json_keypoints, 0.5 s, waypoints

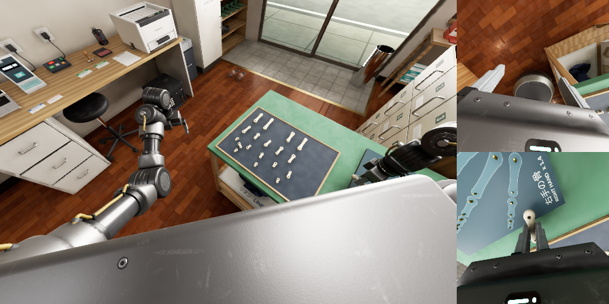R 221 -580 67, 0 0 -100, -34 94 0, 12. L 614 154 70, 0 0 -100, 0 -100 0, 110. Base. Camera 116 -14 659, 50 -10 -86, -20 -98 0
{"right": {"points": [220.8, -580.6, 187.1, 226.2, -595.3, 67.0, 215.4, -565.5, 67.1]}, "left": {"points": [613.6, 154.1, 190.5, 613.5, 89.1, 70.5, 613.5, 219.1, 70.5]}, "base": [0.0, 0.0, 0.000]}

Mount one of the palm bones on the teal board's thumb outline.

{"right": {"points": [142.7, -624.5, 167.9, 142.0, -635.0, 48.0, 143.6, -615.0, 47.9]}, "left": {"points": [613.8, 154.2, 190.3, 613.8, 89.2, 70.3, 613.8, 219.2, 70.3]}}
